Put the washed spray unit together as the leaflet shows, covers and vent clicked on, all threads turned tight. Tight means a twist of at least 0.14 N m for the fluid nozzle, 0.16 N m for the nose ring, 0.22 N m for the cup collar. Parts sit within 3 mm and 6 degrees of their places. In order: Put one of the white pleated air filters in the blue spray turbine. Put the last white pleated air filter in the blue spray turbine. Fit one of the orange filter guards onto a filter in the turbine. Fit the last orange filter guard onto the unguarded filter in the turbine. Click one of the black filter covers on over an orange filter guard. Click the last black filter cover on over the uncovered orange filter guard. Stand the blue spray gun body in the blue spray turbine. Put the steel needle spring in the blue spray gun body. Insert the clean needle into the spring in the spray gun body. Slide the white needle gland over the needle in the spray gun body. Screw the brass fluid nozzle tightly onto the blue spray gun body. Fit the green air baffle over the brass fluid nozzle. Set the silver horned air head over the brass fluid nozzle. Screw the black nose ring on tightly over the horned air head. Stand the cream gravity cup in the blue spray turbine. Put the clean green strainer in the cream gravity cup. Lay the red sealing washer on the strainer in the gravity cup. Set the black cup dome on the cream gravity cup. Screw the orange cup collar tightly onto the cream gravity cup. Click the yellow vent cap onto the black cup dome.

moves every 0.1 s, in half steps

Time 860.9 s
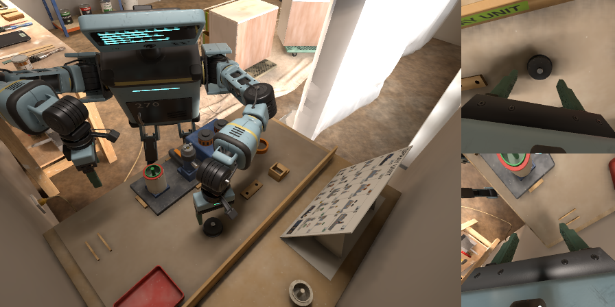C548 R409657367500600500538500407083e340610401 L498691353500600500407500462080e532627422

R421482458 L500508500
R439486466e472500515
R459490477
R480494489
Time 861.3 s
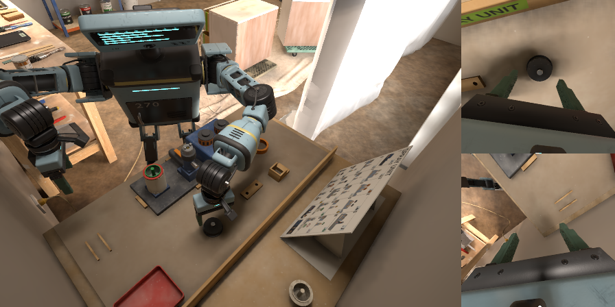C548 R395654359500600500538500407083e334611404 L498693353500600500407500462080e532627422

hold
hold
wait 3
R502500500
hold
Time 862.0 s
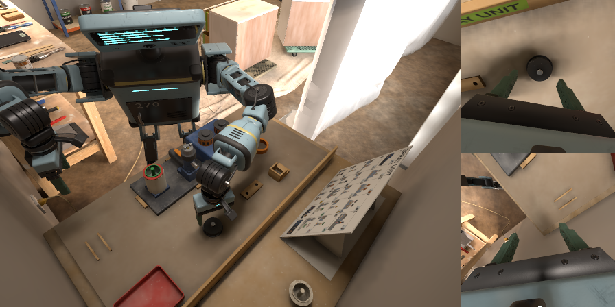C548 R394654359500600500538500407083e333611405 L498692353500600500407500462080e532627422

hold
hold
L500518498
L497534494
L497544494
